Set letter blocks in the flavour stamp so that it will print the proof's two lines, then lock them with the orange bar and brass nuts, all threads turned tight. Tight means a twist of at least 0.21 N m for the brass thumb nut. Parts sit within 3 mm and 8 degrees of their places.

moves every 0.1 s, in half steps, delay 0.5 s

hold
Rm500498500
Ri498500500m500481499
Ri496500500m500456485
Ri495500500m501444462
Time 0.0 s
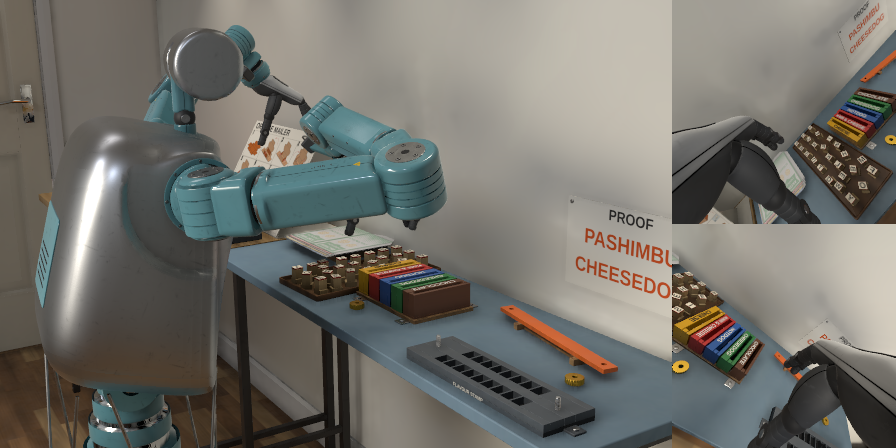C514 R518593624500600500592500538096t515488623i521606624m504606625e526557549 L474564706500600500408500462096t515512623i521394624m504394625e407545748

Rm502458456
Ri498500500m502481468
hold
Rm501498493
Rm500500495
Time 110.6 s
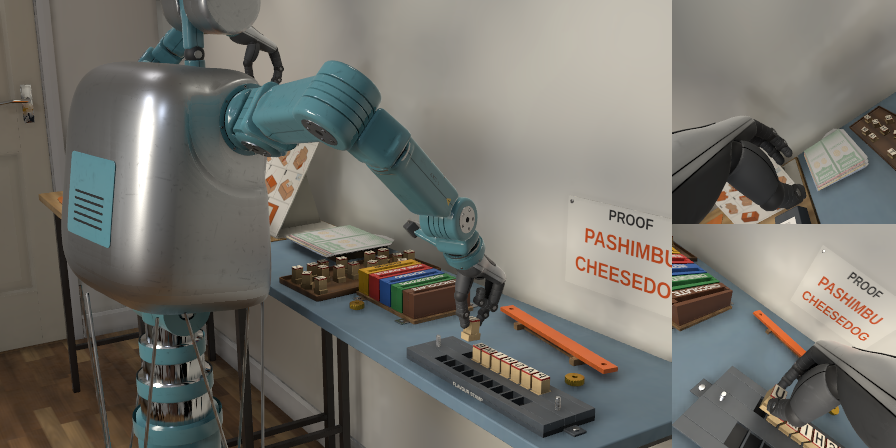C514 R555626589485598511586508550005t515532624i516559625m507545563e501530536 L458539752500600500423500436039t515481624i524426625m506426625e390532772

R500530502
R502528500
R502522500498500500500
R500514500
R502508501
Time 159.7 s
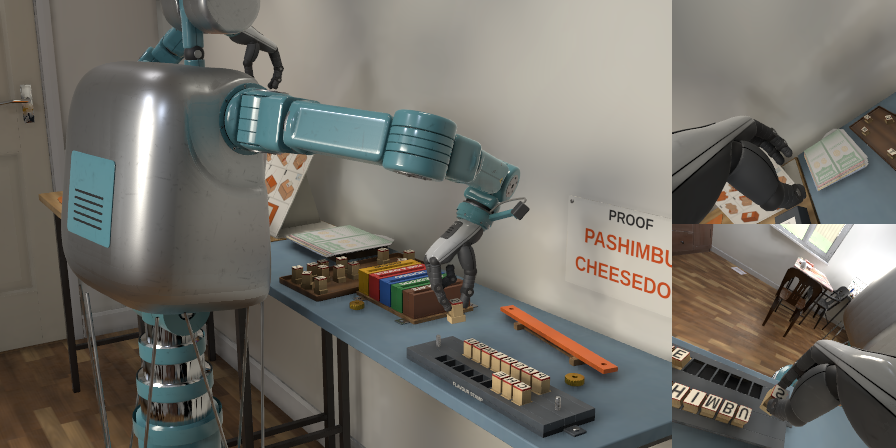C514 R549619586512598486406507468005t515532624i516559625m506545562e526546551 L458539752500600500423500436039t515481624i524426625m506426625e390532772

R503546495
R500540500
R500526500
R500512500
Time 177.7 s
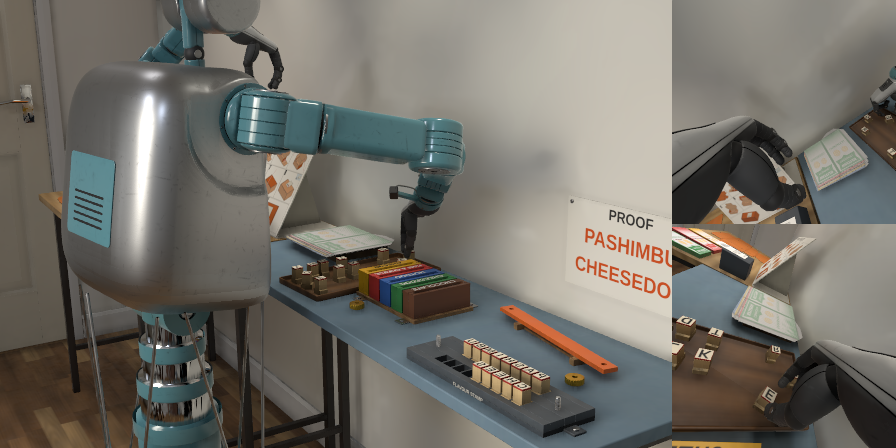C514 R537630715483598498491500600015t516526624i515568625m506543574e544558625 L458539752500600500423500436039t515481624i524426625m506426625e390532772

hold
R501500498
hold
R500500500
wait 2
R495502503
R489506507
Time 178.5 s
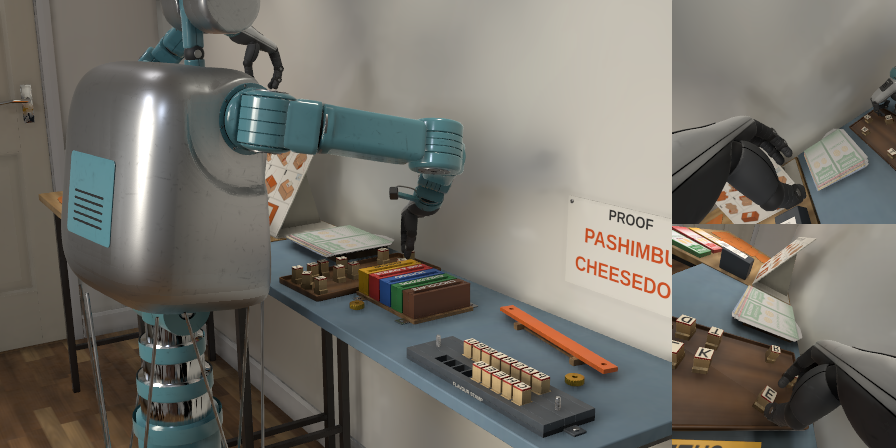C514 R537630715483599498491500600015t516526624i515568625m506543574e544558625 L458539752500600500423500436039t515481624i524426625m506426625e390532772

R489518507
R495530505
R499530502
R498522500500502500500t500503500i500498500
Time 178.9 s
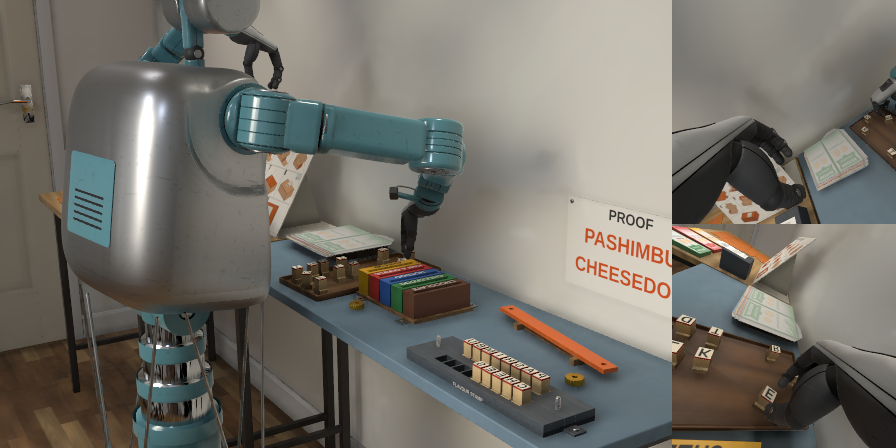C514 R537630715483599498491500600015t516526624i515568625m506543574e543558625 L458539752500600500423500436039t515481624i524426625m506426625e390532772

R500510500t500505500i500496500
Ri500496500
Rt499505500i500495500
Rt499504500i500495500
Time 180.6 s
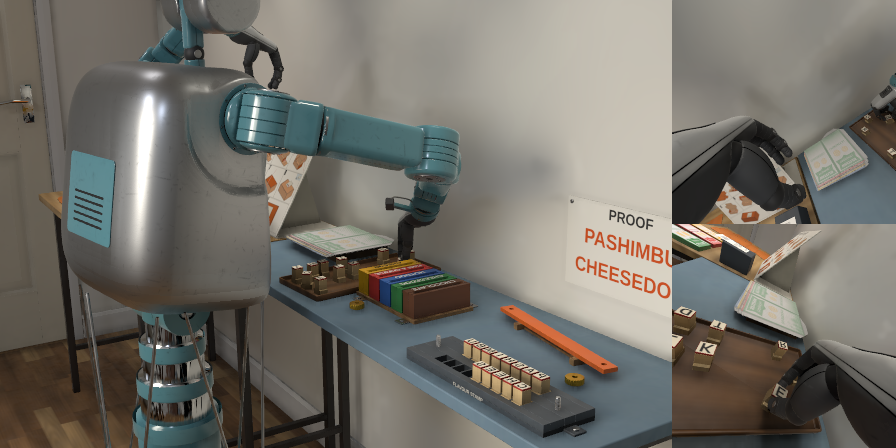C514 R535634716483599499492500600004t515534624i516561625m506543569e543560627 L458539752500600500423500436039t515481624i524426625m506426625e390532772

R512492386498454500500e511508417
R514498367498448500500e508508410
R513502363496446501500m500501498
R514500365496444501500
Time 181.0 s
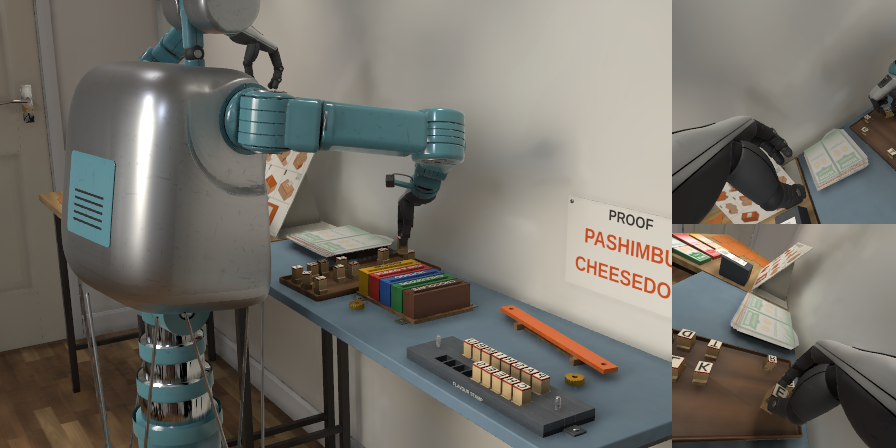C514 R535621714483599498488500599004t515534624i516561625m506544567e546553621 L458539752500600500423500436039t515481624i524426625m506426625e390532772

R512502366496444499500
R514500365498444499500
R513502363498446500500e488488433
R513502363496446501500
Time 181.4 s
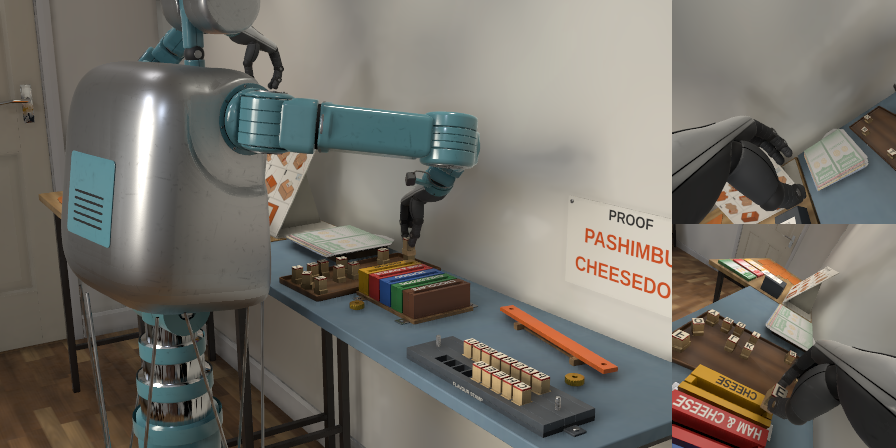C514 R538619690486599492458501591004t515534624i516561625m506544564e547554603 L458539752500600500423500436039t515481624i524426625m506426625e390532772

R513502363496446499500
R513502363498444499500
R513502363498444499500
R513500363498444499500
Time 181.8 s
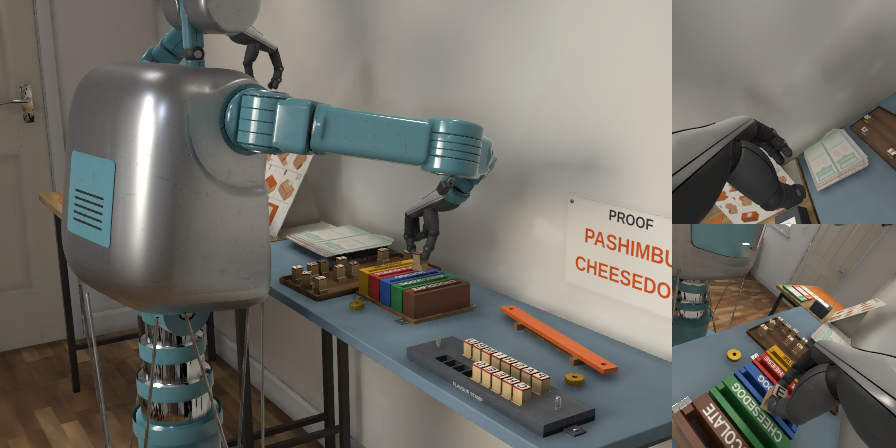C514 R541619662491599486426503567004t515534624i516561625m506545563e545553587 L458539752500600500423500436039t515481624i524426625m506426625e390532772

R513502361497446497500
R513502361497446497500
R513502361498446499500
R515500361498444499500
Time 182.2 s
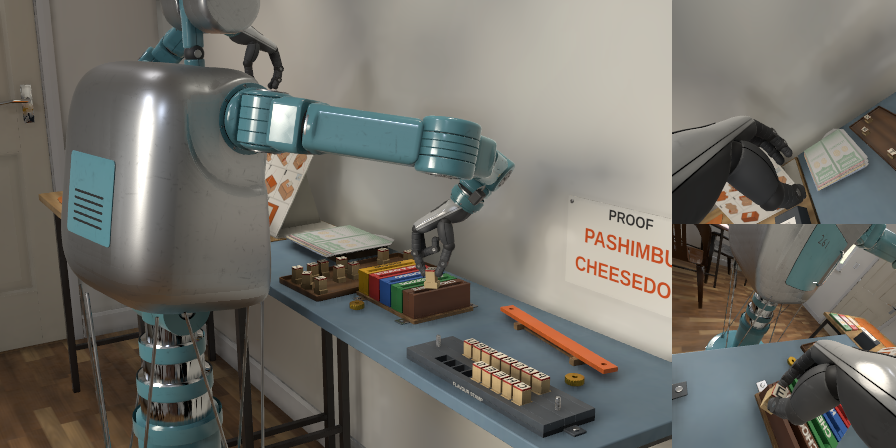C514 R545619630499599483404504529004t515534624i516561625m506545563e541551574 L458539752500600500423500436039t515481624i524426625m506426625e390532772

R513500363498446499500
R513500370498448499500
R512504384500454498500
R509516424500470498500
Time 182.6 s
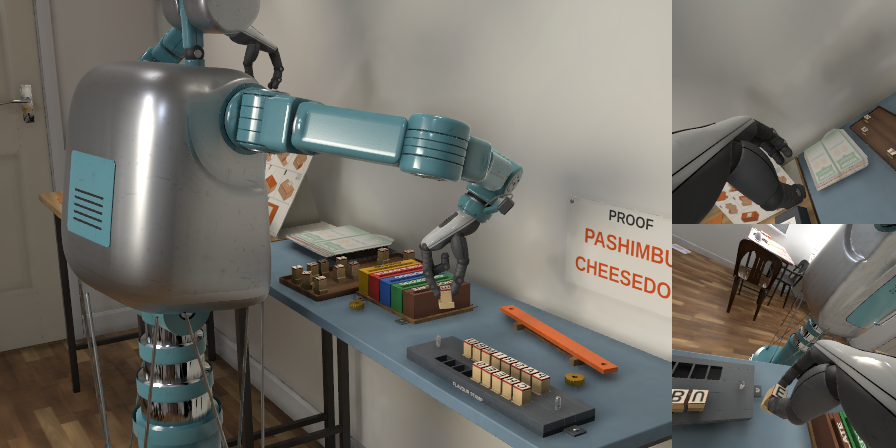C514 R548619601508599485401506491004t515534624i516561625m506545563e533548559 L458539752500600500423500436039t515481624i524426625m506426625e390532772

R504528464498486499500
R502532489
R501528498t503517494
R500516500
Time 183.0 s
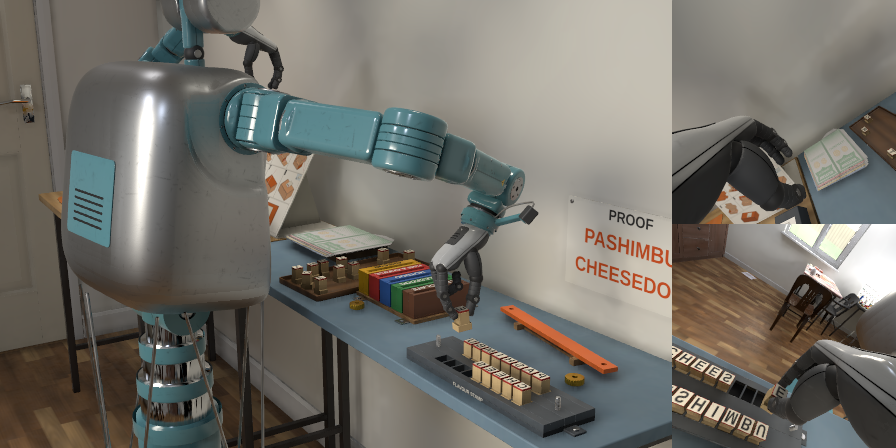C514 R550619578513598488409507459004t515534624i516561625m506545563e522544547 L458539752500600500423500436039t515481624i524426625m506426625e390532772

hold
hold
hold
R502512501
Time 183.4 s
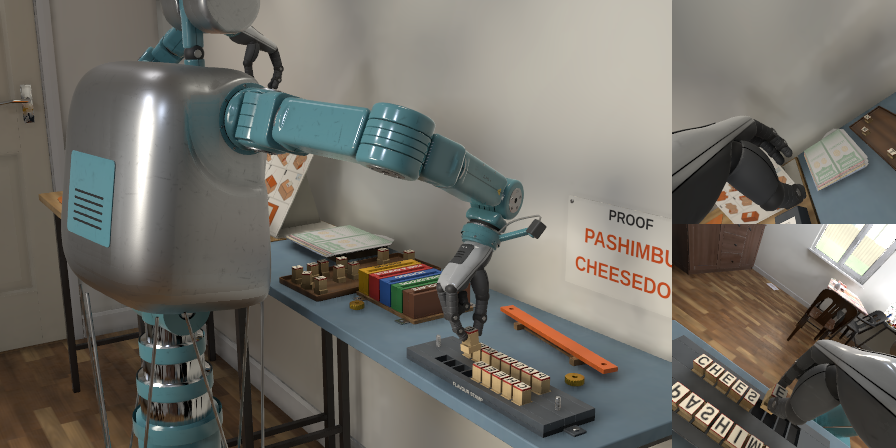C514 R551625570515598489414508450004t515534624i516561625m506545563e522544547 L458539752500600500423500436039t515481624i524426625m506426625e390532772

R502522501500502500500
R502528501
R500526502502502500500
R500522500
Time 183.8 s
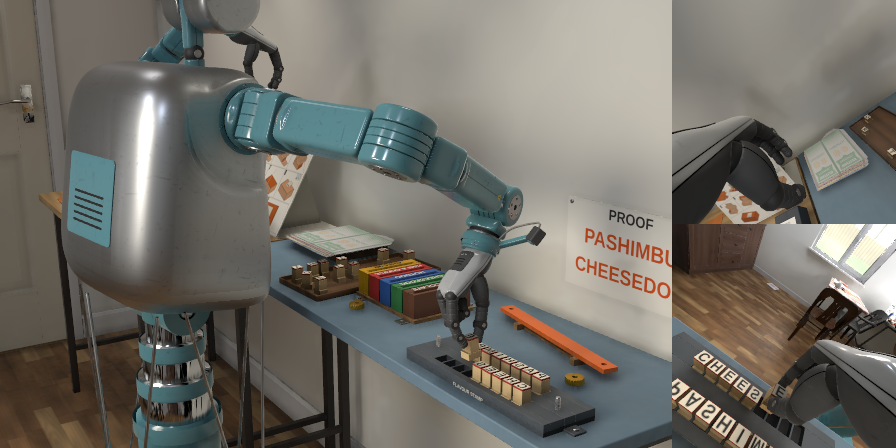C514 R551626570515598489414508450004t516534624i516561625m506545563e522544547 L458539752500600500423500436039t515481624i524426625m506426625e390532772

R498514500
R498508499
R495504497498500500500
R500504500494500510500
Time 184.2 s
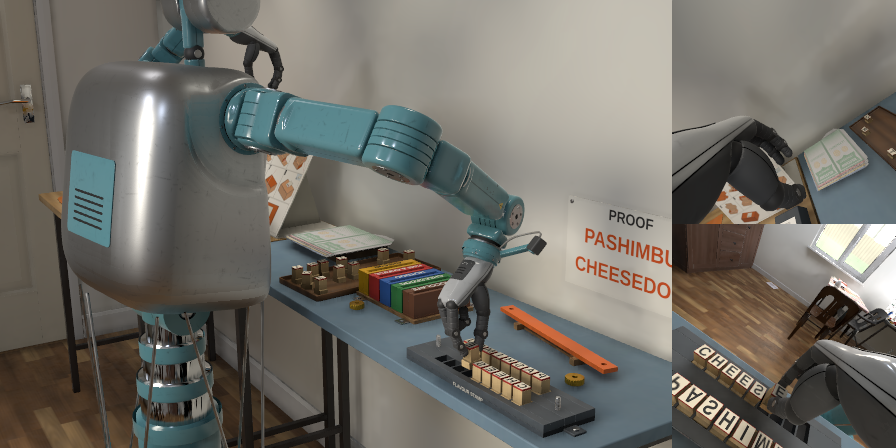C514 R552632571515598489413508452004t516534624i516561625m506545563e524546549 L458539752500600500423500436039t515481624i524426625m506426625e390532772

R507506504492500516500
R507506504493500514500
hold
hold
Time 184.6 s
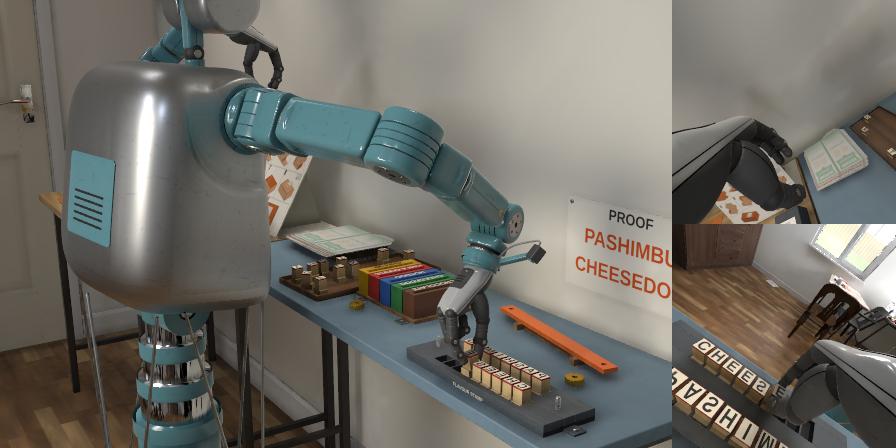C514 R551633570515598489413508452004t516534624i516561625m506545563e524546549 L458539752500600500423500436039t515481624i524426625m506426625e390532772

hold
hold
R502506501499500502500
R502510501497500505500t501513496i501487496
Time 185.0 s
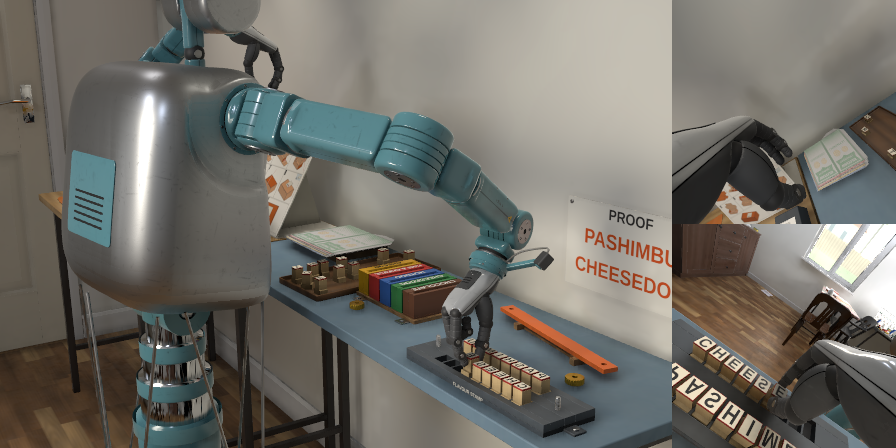C514 R552634571507599485413498452004t516534624i516561625m506545563e528549553 L458539752500600500423500436039t515481624i524426625m506426625e390532772

R502508501t500504499i500495499
Rt500499500i500501500
Rt500498500
Rt500498500i500502500
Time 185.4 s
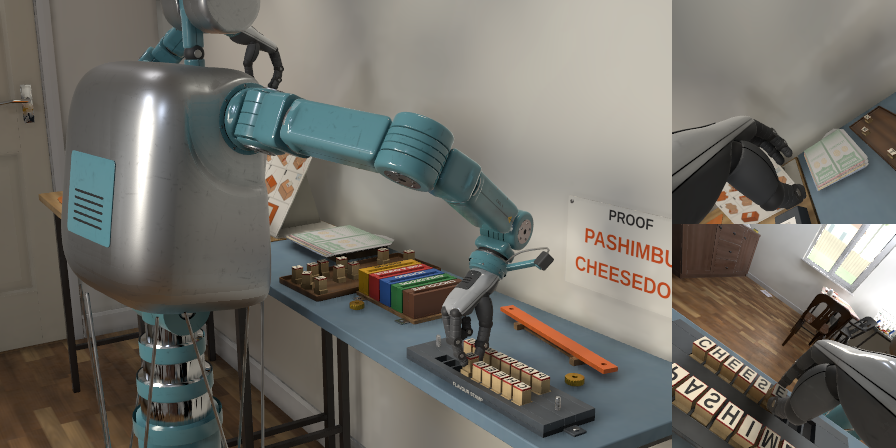C514 R552635571506599484413498452004t516534624i516561625m506545563e528549554 L458539752500600500423500436039t515481624i524426625m506426625e390532772

Rt500498500i500502500
R500500500t500495500i500505500m500500502
Rm500497504
Rm500499507
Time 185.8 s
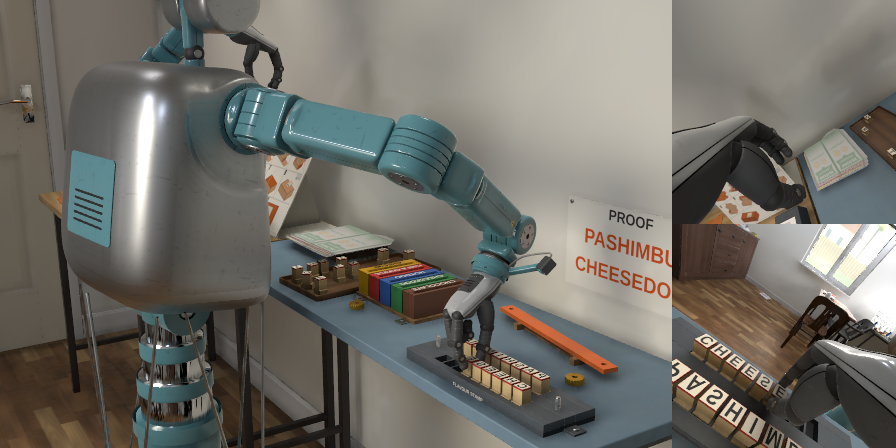C514 R552636571505598483413496452007t516532624i516563626m506545563e529550555 L458539752500600500423500436039t515481624i524426625m506426625e390532772

Rm500499507
R500498500t499499500m500501506
R500482500m500500502
R500462502500502500500m500500502
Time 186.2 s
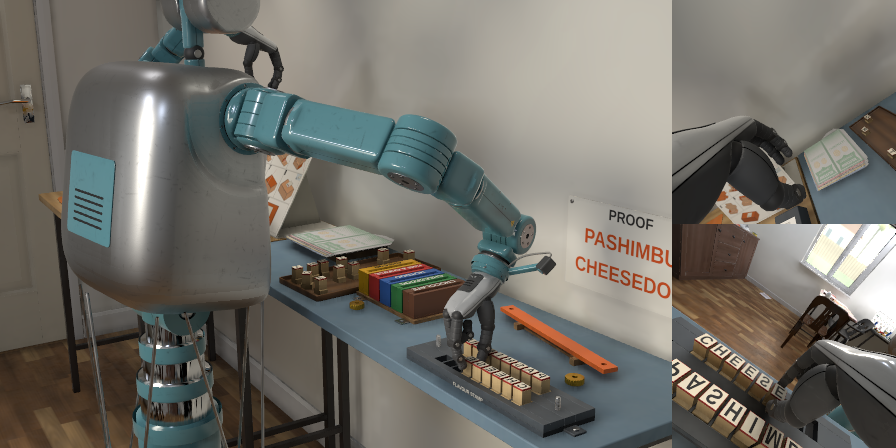C514 R552636571505598483413496451013t516528624i516567626m506544565e529550555 L458539752500600500423500436039t515481624i524426625m506426625e390532772

R496444509500504500500m500500502
R489440525498508500500
R475460561498518499500
R462486599497528497500m500501501
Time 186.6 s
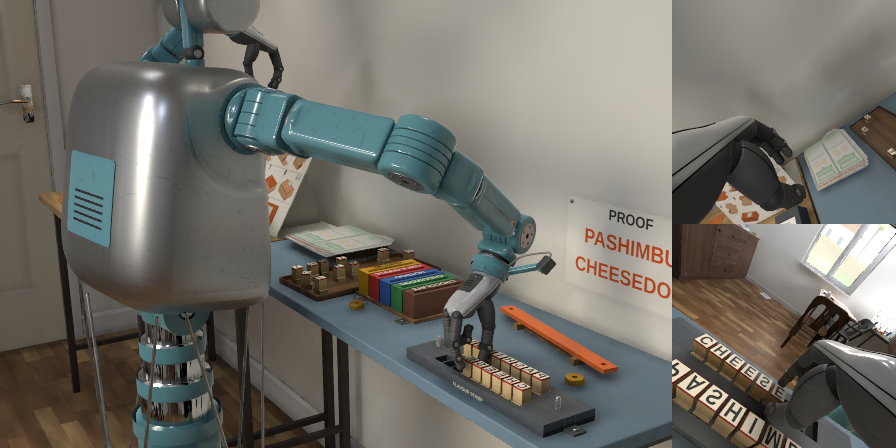C514 R552633571505598483413496452015t515526624i516568626m506543572e529549554 L458539752500600500423500436039t515481624i524426625m506426625e390532772

R453500622496536499500
R450502627496538499500
R448502629498538499500
R448502629498538499500e537518561
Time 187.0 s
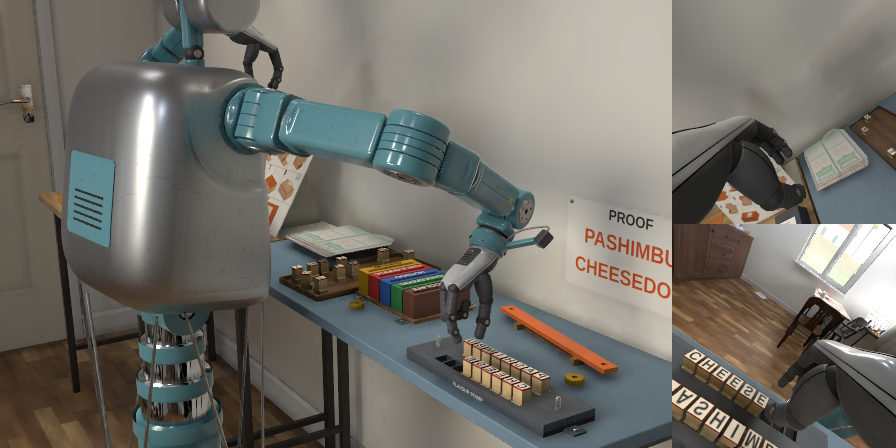C514 R548623580504598482408497460015t515526624i516568626m506543574e528547553 L458539752500600500423500436039t515481624i524426625m506426625e390532772

R448504629496540501500e536518566
R450502629496540501500e532520568
R450502629498540500500e527522572
R450502629498540499500e524522575
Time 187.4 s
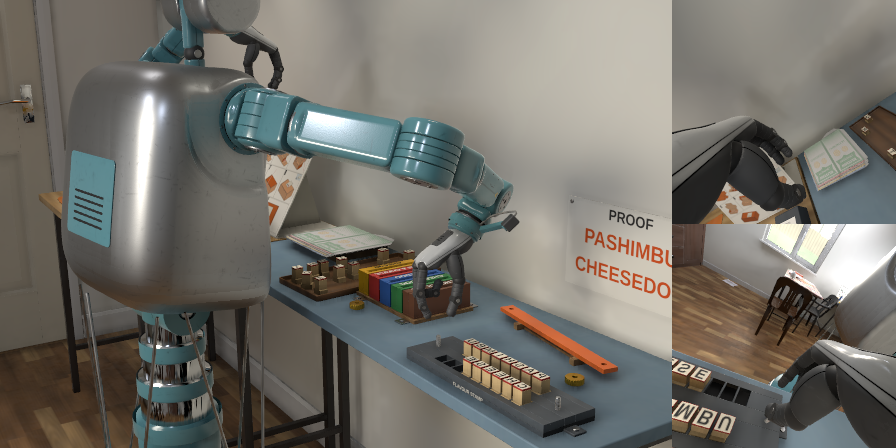C514 R539623603501598479402497482015t515526624i516568626m507544574e535552563 L458539752500600500423500436039t515481624i524426625m506426625e390532772

R448504629498540500500e520524577
R451504631498538500500e517522580
R451502631498538500500
R450502629496540501500
